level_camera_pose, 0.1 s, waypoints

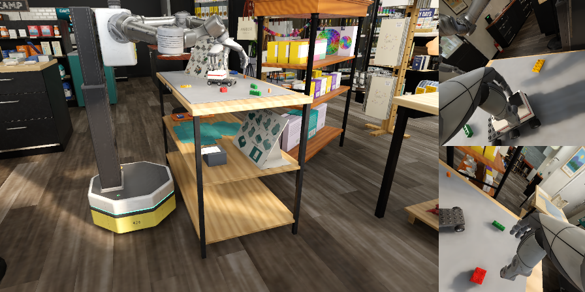R 73 176 1523, 0 100 0, 95 0 31, 81, tips 11 2 134, 25 100 136, 6 100 135, -11 100 131. L -43 219 1759, 1 100 -1, 36 1 93, 13, tips 16 -31 122, 18 -71 123, 7 -49 69, -11 -46 61. Base. Camera 1167, -1 38 92, 100 2 0
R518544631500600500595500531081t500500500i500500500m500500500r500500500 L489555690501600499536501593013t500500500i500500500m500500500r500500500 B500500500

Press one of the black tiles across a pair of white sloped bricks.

R519544631500600500595500530081 L489558690500600499536501593000t502477492i504523489m500500499
